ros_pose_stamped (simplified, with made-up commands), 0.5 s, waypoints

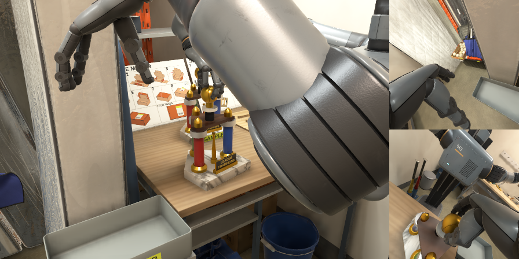R 491 39 268, 0 0 -100, -99 13 0, 49, tips 17 14 124, 26 79 124, 6 80 124, -13 41 64. L 291 441 408, 0 -1 -100, -64 -77 1, 96, tips 17 13 122, 29 -106 123, 6 -107 125, -18 -107 121. Base. Camera -162 645 509, 71 -59 -38, -65 -76 -3
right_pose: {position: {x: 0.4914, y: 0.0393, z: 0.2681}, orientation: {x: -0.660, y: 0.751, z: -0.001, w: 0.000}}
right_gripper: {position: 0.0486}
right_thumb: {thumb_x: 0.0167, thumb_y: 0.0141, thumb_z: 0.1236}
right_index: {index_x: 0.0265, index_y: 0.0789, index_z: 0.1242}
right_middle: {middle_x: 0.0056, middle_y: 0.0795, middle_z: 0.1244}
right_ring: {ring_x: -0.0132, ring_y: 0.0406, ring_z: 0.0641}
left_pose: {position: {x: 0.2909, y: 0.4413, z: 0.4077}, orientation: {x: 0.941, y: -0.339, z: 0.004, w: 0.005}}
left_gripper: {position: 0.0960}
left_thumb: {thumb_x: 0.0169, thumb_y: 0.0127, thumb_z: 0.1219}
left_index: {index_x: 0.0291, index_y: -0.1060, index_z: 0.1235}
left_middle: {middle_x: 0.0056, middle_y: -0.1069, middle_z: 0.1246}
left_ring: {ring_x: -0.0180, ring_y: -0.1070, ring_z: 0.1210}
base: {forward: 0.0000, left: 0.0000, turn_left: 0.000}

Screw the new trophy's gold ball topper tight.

right_pose: {position: {x: 0.4907, y: 0.0397, z: 0.2685}, orientation: {x: -0.280, y: 0.960, z: 0.001, w: 0.006}}
right_gripper: {position: 0.0333}
right_thumb: {thumb_x: 0.0168, thumb_y: 0.0204, thumb_z: 0.1230}
right_index: {index_x: 0.0266, index_y: 0.0742, index_z: 0.1237}
right_middle: {middle_x: 0.0056, middle_y: 0.0744, middle_z: 0.1237}
right_ring: {ring_x: -0.0132, ring_y: 0.0406, ring_z: 0.0598}
left_pose: {position: {x: 0.2913, y: 0.4410, z: 0.4077}, orientation: {x: 0.941, y: -0.339, z: 0.004, w: 0.005}}
